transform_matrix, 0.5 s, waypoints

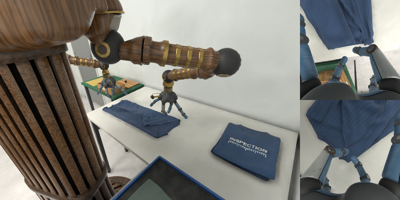R 480 -367 93, 2 6 -100, 95 -30 0, 16, tips 0 -18 177, 144 0 159, 0 17 176, -145 0 159. L 627 187 125, 6 1 -100, -99 -10 -6, 30, tips 0 25 179, 146 0 158, 0 -25 179, -140 0 163. Base. Camera -422 -579 694, 83 31 -47, 31 -95 -8
right matrix: 0.300 0.954 0.020 0.480 0.952 -0.301 0.058 -0.367 0.062 0.002 -0.998 0.093; gripper: 0.016; thumb: 0.000 -0.018 0.177; index: 0.144 0.000 0.159; middle: 0.000 0.017 0.176; ring: -0.145 0.000 0.159
left matrix: 0.098 -0.993 0.064 0.627 -0.995 -0.097 0.010 0.187 -0.004 -0.064 -0.998 0.125; gripper: 0.030; thumb: 0.000 0.025 0.179; index: 0.146 0.000 0.158; middle: 0.000 -0.025 0.179; ring: -0.140 0.000 0.163
base: 0.000 0.000 0.000

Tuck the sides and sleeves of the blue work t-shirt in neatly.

right matrix: 0.318 0.947 -0.046 0.503 0.947 -0.315 0.065 -0.323 0.047 -0.064 -0.997 0.114; gripper: 0.017; thumb: 0.000 -0.018 0.178; index: 0.144 0.000 0.158; middle: 0.000 0.016 0.177; ring: -0.146 0.000 0.158
left matrix: 0.009 -0.985 0.173 0.617 -1.000 -0.009 0.002 0.190 0.000 -0.173 -0.985 0.113; gripper: 0.031; thumb: 0.000 0.026 0.179; index: 0.146 0.000 0.157; ring: -0.146 0.000 0.157
